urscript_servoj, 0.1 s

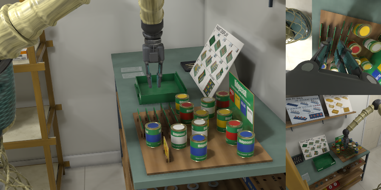R joints 133 39 31 115 -67 -54 -3, 668 -247 1034, -1 0 -100, 81 -59 -1, 20. Torso joints 733. Base. Camera -255 -1405 1574, 55 74 -37, 79 -61 -5
servoj([2.3175, 0.6752, 0.5356, 2.0061, -1.1705, -0.9350, -0.0477])
rq_move(210)
set_torso([0.733])
set_base([0.000, 0.000, 0.0000])

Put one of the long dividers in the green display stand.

servoj([2.2758, 0.7175, 0.5022, 1.9872, -1.2258, -0.9089, -0.1292])
set_base([0.000, 0.000, -0.0002])
